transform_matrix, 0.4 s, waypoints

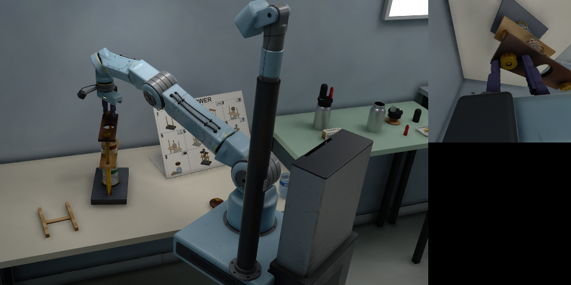R 769 -32 294, 0 -1 -100, -100 5 0, 34. Base. Camera -627 1089 1159, 54 -69 -49, -76 -64 6
matrix: -0.053 -0.999 0.000 0.769 -0.999 0.053 -0.011 -0.032 0.011 -0.001 -1.000 0.294; gripper: 0.034
base: 0.000 0.000 0.000

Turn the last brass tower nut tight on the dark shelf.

matrix: 0.730 -0.683 0.000 0.764 -0.683 -0.730 -0.013 -0.020 0.009 0.010 -1.000 0.293
